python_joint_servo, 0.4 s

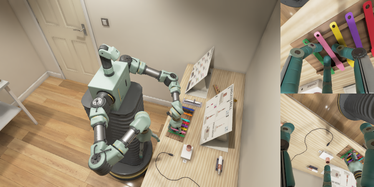R joints 100 67 -82 133 -119 124 114, 343 -303 1067, 0 0 -100, 0 100 0, 142, tips 0 -82 147, 71 41 147, -71 41 147. L joints 69 10 -89 85 -143 104 124, 483 -11 822, 0 0 -100, 15 99 0, 24, tips 0 20 147, 17 -10 147, -17 -10 146. Torso joints 394. Base. Camera 560 -822 2101, -26 63 -73, 95 30 -8
right.servo_j([1.738, 1.172, -1.430, 2.321, -2.074, 2.162, 1.994])
right.gripper.move(0.142)
right.move_thumb(0.000, -0.082, 0.147)
right.move_index(0.071, 0.041, 0.147)
right.move_middle(-0.071, 0.041, 0.147)
left.servo_j([1.209, 0.175, -1.546, 1.486, -2.499, 1.815, 2.171])
left.gripper.move(0.024)
left.move_thumb(0.000, 0.020, 0.147)
left.move_index(0.017, -0.010, 0.147)
left.move_middle(-0.017, -0.010, 0.146)
torso.move(0.394)
base.move(0.000, 0.000, 0.000)

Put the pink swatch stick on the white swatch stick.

left.servo_j([1.208, 0.175, -1.547, 1.486, -2.499, 1.815, 2.171])
left.gripper.move(0.015)
left.move_thumb(0.000, 0.015, 0.147)
left.move_index(0.012, -0.007, 0.147)
left.move_middle(-0.013, -0.008, 0.146)
